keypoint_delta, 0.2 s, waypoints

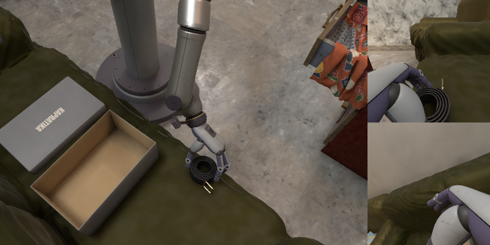R -281 354 424, 72 45 -53, -63 10 -77, 106, tips 16 -12 136, 28 115 137, 5 116 138, -18 116 134. L 70 878 320, -19 82 -54, -91 5 40, 80, tips 16 -2 137, 27 -99 138, 6 -99 138, -16 -95 134. Camera 907, 1 87 49, 100 -1 0

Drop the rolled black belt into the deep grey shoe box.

R500500500 L497474500514499494486501506t500480500i499510500m500507499r500504500
